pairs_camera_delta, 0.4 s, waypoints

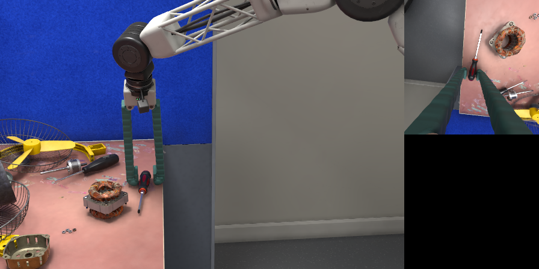R -161 116 1318, -3 77 64, -100 3 -9, 42. Camera 1363, 0 -93 -36

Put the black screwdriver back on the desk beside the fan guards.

position x=+0 y=+0 z=-2 rotation rx=+16.7 ry=-0.4 rz=+1.4
